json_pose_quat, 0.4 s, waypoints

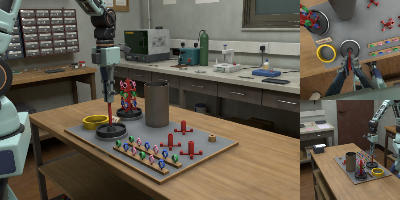R 368 272 164, 0 0 -100, 42 -91 0, 8. Base. Camera 215 -782 429, 27 93 -26, 96 -29 -3
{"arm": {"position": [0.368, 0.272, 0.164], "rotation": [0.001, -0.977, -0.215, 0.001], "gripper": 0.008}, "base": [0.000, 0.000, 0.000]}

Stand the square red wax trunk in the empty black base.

{"arm": {"position": [0.369, 0.273, 0.159], "rotation": [0.005, -0.978, -0.207, 0.000]}}
